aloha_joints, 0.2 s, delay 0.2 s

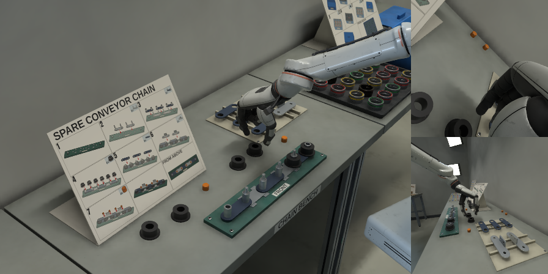R joints -40 7 112 -51 42 38, 547 304 65, 4 -17 -99, 97 25 0, 34, tips 21 28 176, 22 105 178, 9 62 105, -14 57 94, -30 55 84. Torso joints 414. Base. Camera -556 1233 968, 70 -47 -54, -54 -84 3
[-0.691, 0.114, 1.963, -0.885, 0.731, 0.669, 0.25, 0.021, 0.028, 0.176, 0.022, 0.105, 0.178, 0.009, 0.062, 0.105, -0.014, 0.057, 0.094, -0.030, 0.055, 0.084, 0.414, 0.000, 0.000, 0.000]

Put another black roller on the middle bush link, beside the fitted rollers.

[-0.689, 0.135, 1.984, -0.916, 0.687, 0.733, 0.25, 0.022, 0.028, 0.176, 0.022, 0.104, 0.178, 0.009, 0.062, 0.105, -0.014, 0.057, 0.094, -0.030, 0.056, 0.084, 0.414, 0.000, 0.000, 0.000]
